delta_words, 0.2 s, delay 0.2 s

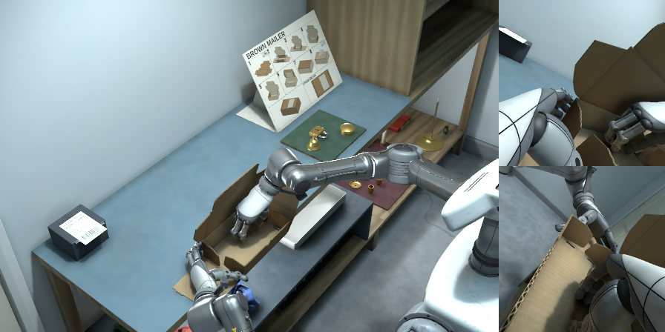R -27 1270 1225, -14 98 14, -75 -2 -66, 32, tips 15 28 134, 24 75 134, 7 77 135, -11 44 70. L -94 1259 1112, 56 34 75, 78 9 -62, 104, tips 7 27 124, 25 -133 120, 6 -131 122, -11 -129 121. Base. Camera 1289, -1 64 77, 100 2 0

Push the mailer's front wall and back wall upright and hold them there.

R right 2 down 13 away 2 tipright 1 open 5t499497501i501502501m500500500r500500500 L left 1 down 1 away 1 tipaway 0t499499500i500501501m500500500r500500500
